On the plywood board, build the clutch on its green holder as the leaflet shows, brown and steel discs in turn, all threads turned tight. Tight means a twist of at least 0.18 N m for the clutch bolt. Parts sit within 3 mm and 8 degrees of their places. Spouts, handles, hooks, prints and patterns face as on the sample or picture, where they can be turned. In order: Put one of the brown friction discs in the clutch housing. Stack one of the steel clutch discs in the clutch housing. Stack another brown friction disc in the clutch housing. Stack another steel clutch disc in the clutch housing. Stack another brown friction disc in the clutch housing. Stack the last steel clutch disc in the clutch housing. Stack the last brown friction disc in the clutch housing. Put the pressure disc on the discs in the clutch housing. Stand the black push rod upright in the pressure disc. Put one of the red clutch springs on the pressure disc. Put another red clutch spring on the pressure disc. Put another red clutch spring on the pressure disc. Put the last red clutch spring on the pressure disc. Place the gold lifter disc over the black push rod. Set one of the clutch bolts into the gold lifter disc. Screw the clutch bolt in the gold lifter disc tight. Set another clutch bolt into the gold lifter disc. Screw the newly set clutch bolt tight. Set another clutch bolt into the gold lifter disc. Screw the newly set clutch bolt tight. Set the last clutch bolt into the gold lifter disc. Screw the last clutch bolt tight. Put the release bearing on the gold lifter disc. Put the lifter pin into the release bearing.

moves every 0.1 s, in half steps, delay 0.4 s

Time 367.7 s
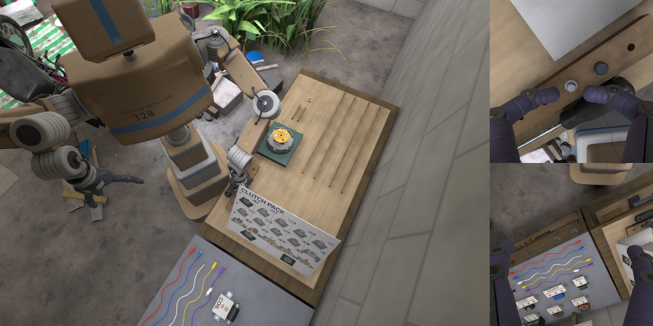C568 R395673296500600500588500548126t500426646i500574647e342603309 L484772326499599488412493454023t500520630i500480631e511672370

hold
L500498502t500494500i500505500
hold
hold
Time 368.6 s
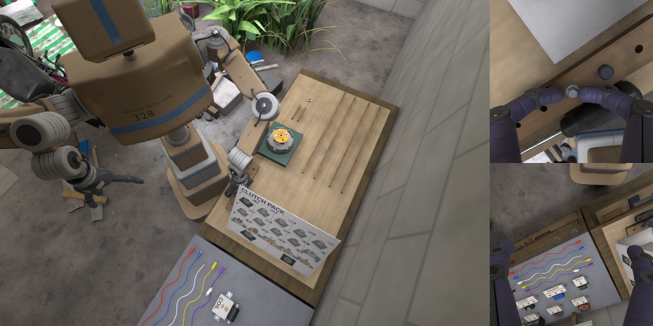C568 R395673296500600500588500548126t500426646i500574647e342603309 L484774326499599488412493454013t500515630i500485630e510673370

Lt500497497i500507496
Lt500495497i500508495
Lt500496498
Lt500496499i500509496
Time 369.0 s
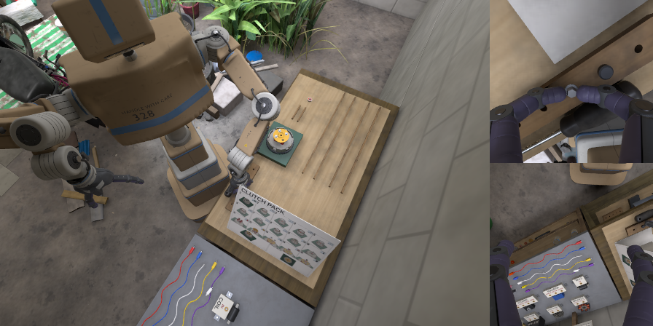C568 R395673296500600500588500548126t500426646i500574647e342603309 L484774326499599488412493454010t500514630i500487631e510673370

hold
Li500509495
Lt500495498
L500496502
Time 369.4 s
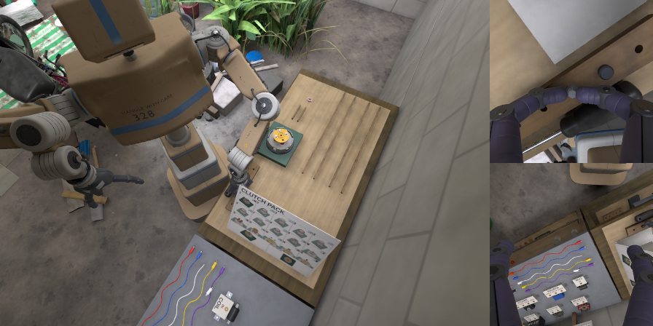C568 R395673296500600500588500548126t500426646i500574647e342603309 L484774326499599488412493454008t500513629i500488630e510673370

L500486502
L500472504500496500500
L505452510500480500500
L513440519500458500500
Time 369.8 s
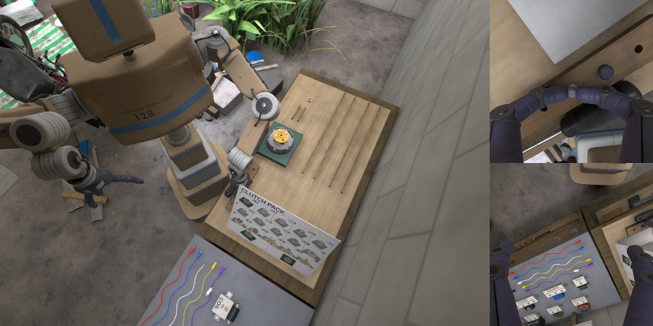C568 R395673296500600500588500548126t500426646i500574647e342603309 L484774326499599488412493454007t500512629i500488631e510673370

L526448531500430498500
L534464538500408498500
L534476540500398498500
L534482540500396498500e510488507
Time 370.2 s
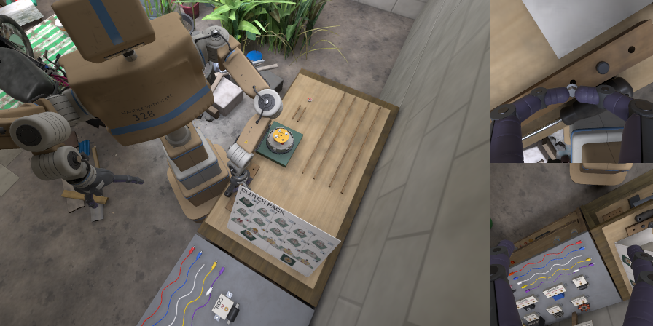C568 R395673296500600500588500548126t500426646i500574647e342603309 L484769326499599488414493449005t500512629i500490629e512670371

L532484538500398498500e504470498
L532484536500396498500e502466496
L530484534498394498500e502470498
L528484532498396496500e502474500
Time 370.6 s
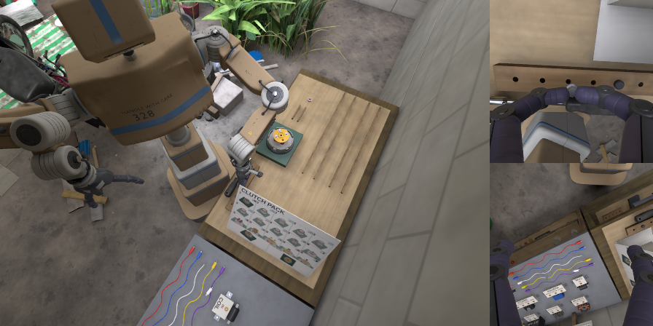C568 R395673296500600500588500548126t500426646i500574647e342603309 L491761333507599489458493410005t500512629i500490629e518668375

L528484532498396498500e504476502
L528486532498396498500e506482504
L528486530498398498500e508480508
L528484530498396498500e513486511
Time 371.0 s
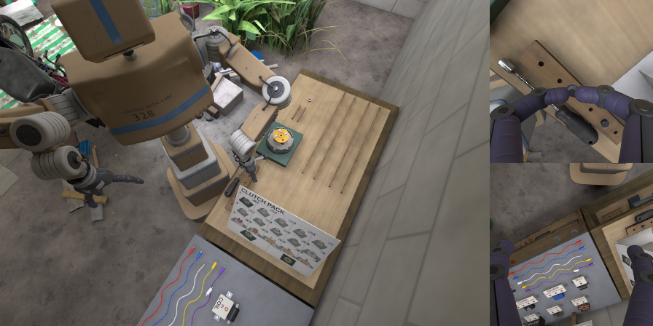C568 R395673296500600500588500548126t500426646i500574647e342603309 L498758341514599497538492408005t500512629i500490629e519662376

L528484530496396496500e517490519
Re504502498 L528486532496396496500e519488523
L528486532496396498500e526488529
L528486530496398498500e526490533
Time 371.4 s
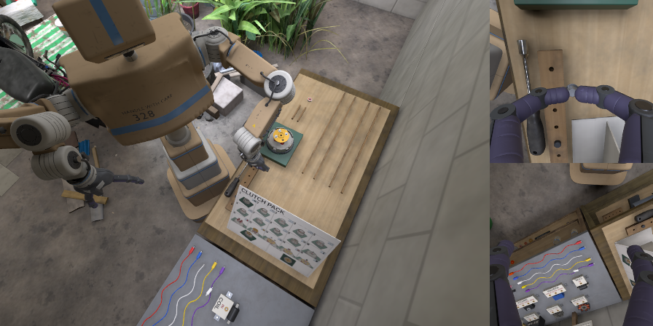C568 R395673296500600500588500548126t500426646i500574647e342603309 L504755347514599506590490458005t500512629i500490629e521657377

L528486530496398498500e526490537
L528486530496398496500e528496540
L528486532494396496500e533502552
L528486534494398496500e533506558
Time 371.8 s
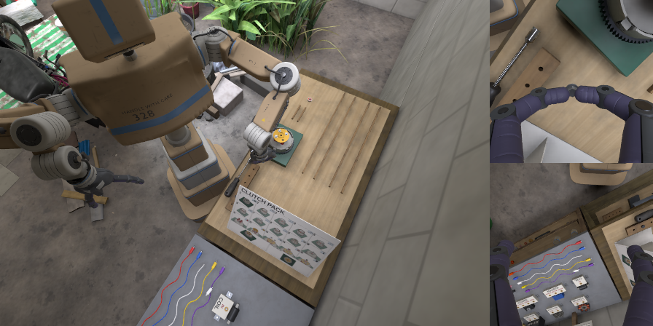C568 R395673296500600500588500548126t500426646i500574647e342603309 L510753353510599512597488522005t500512629i500490629e526655383

L530484536494396498500e532502564
L530484536494396498500
L530484536494398496500
L530484536494400496500
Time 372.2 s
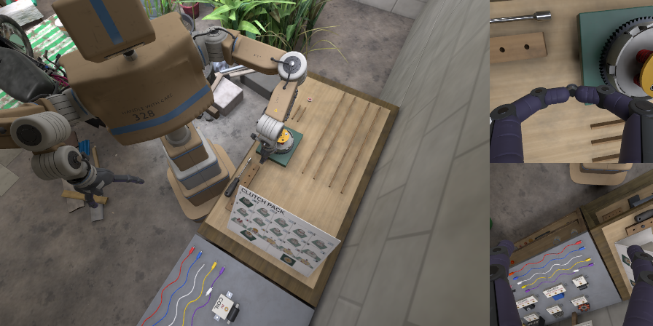C568 R395673296500600500588500548126t500426646i500574647e342603309 L516750360501599512549489587005t500512629i500490629e532654392

L532484538492400496500
L534486542492398496500
L537494546492398496500e506502578
L537502546492404496500e504504570
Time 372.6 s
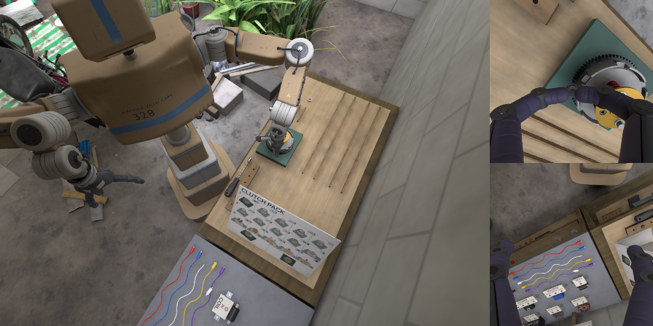C568 R395673296500600500588500548126t500426646i500574647e342603309 L523748367496600506477493597005t500512629i500490629e538654407

L530512536494432496500
L519516523496464498500
L507512512500488498500
hold
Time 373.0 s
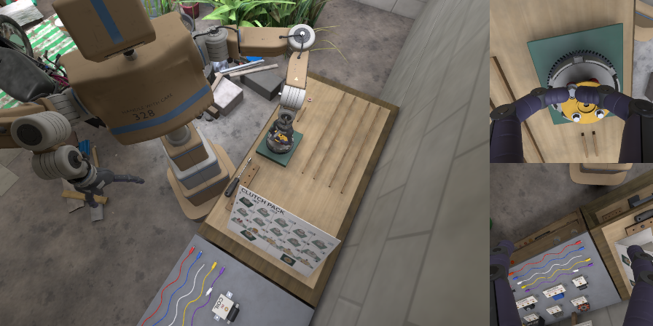C568 R395673296500600500588500548126t500426646i500574647e342603309 L531746376497600497418499557005t500512629i500490629e541655424

L496496500500500500500
hold
hold
Lt500495497i500507497
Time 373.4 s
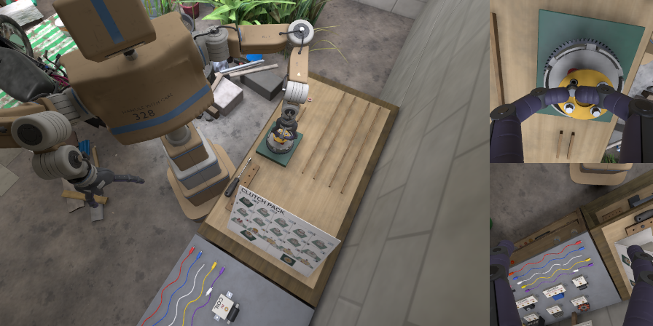C568 R395673296500600500588500548126t500426646i500574647e342603309 L535749380500600494406502534005t500512629i500490629e541657432

hold
L496498500
L494496498
hold
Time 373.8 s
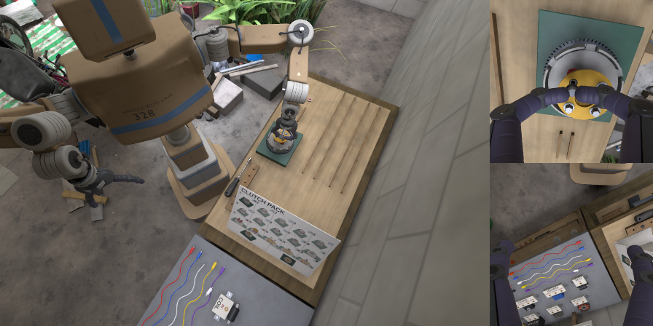C568 R395673296500600500588500548126t500426646i500574647e342603309 L535749380499600494406501534005t500512629i500490629e541657432

hold
hold
L498500502492510502500
L498502502486520505500
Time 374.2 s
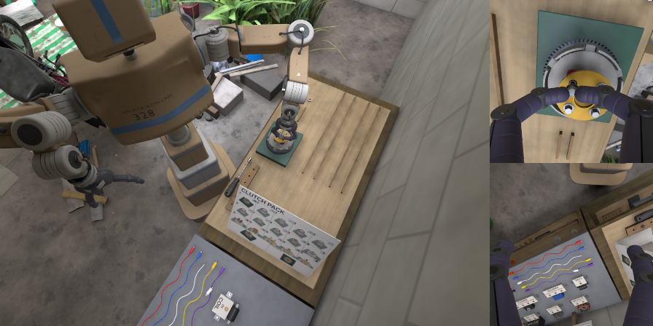C568 R395673296500600500588500548126t500426646i500574647e342603309 L535749379499600494406501534005t500512629i500490630e541657431

L496504502486520503500
L496504502490514503500
L496504502
L498504500
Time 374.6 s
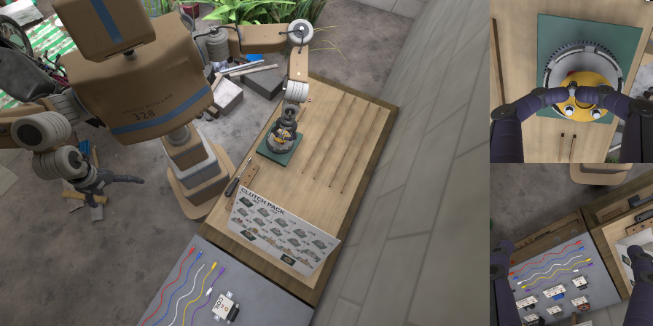C568 R395673296500600500588500548126t500426646i500574647e342603309 L535749379498600491408501539005t500512629i500490630e541657433

L498504500498500500500
L496504500
hold
hold
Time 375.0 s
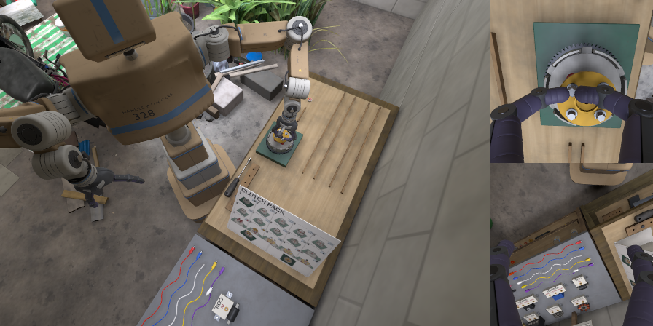C568 R395673296500600500588500548126t500426646i500574647e342603309 L534751379495599486411502546005t500512629i500490630e540658438

Lt500494498i500508496
hold
L498498502502508498500t500493497i500510495
L498498500504548492500t500491495i500514492
L498498500507592486500i500514491
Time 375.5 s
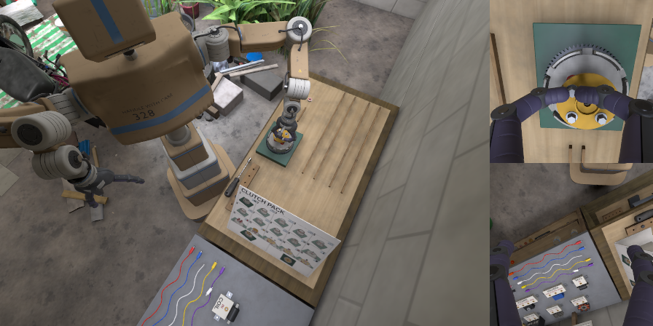C568 R395673296500600500588500548126t500426646i500574647e342603309 L534752379495599485411503546005t500511629i500490630e540659438

L498498500509614483500i500515491e506490456
L498498500509620485500t500490494
L498498498509622487500
L500500498509622489500
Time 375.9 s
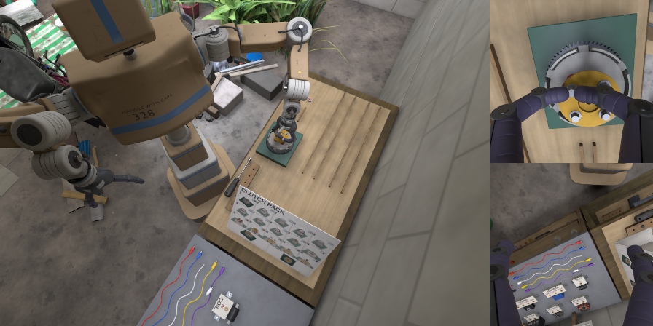C568 R395673296500600500588500548126t500426646i500574647e342603309 L534752379495599488424504565004t500511630i500490631e540659437

L500500498508622494500e500490466
L500500498504622498500
L500500498500622500500
L500500498498620500500
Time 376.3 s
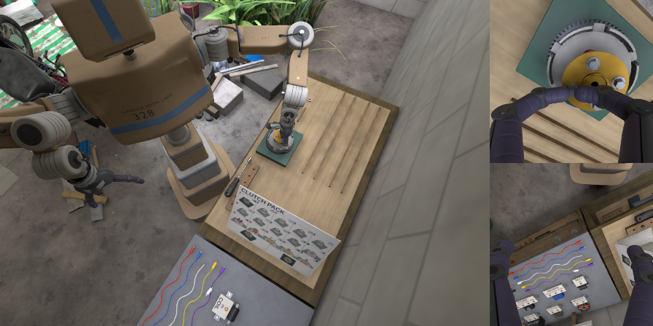C568 R395673296500600500588500548126t500426646i500574647e342603309 L534752380499600497499503600004t500511630i500491631e541657429

L498500496498622498500e497492490
L498500496500622498500
L498500496500624500500
L498500496498624500500
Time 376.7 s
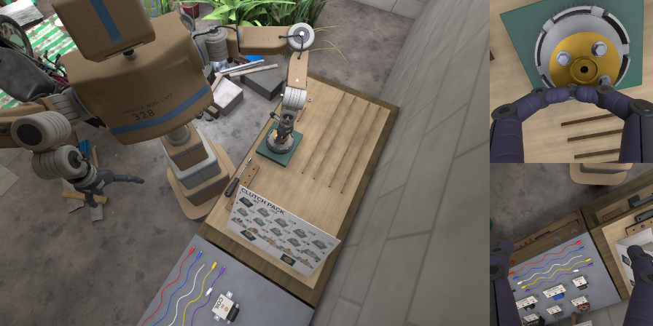C568 R395673296500600500588500548126t500426646i500574647e342603309 L534752380499600500576500565004t500511630i500491630e541656426

L496500496498624500500
L496500496498624500500
L496500496500624500500
L494500496500622500500
